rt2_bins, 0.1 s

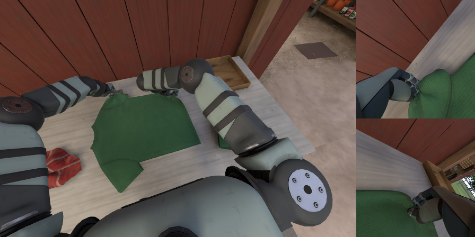R 596 -132 816, 0 0 -100, 53 -85 0, 1, tips 14 34 103, 18 48 105, 3 47 105, -10 43 102. L 686 166 824, 2 -1 -100, -100 3 -2, 0, tips 11 -47 99, 20 -46 105, 2 -47 105, -10 -42 102. Base. Head -18 60. Camera 120 -20 1415, 47 -16 -87, -31 -95 0

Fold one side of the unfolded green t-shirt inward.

0 128 128 131 128 127 129 255 128 128 128 128 128 128 128 127 128 128 127 128 126 128 134 128 127 128 255 128 129 128 128 128 128 128 128 128 128 128 128 128 128 128 128 128
